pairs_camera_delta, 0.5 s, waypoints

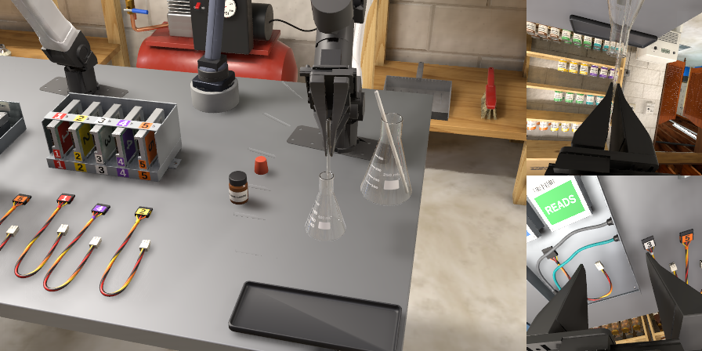R -537 -101 1183, 7 80 59, 91 19 -37, 75. L 98 -41 1009, -10 92 -39, 99 4 -16, 5. Camera 701, -3 -82 -58

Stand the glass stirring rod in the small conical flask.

L: position x=+0 y=+1 z=+0 rotation rx=+0.0 ry=+0.3 rz=+0.3 grip=+40
